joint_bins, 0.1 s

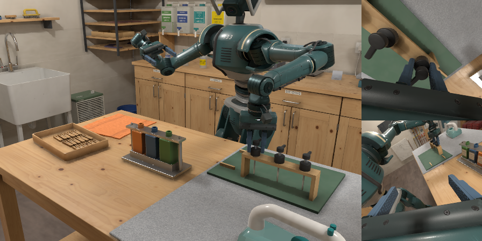R joints 52 32 -31 101 -57 87 -36, 393 -53 316, -36 88 -32, 93 31 -22, 110. L joints 61 100 -74 89 -85 78 49, 307 611 117, 0 0 -100, 86 -51 0, 31. Torso joints 477. Base. Camera 883 1449 565, -33 -88 -33, -93 36 -1

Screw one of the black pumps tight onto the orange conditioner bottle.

128 128 128 128 128 128 128 255 129 129 132 129 128 133 128 52 128 128 128 128
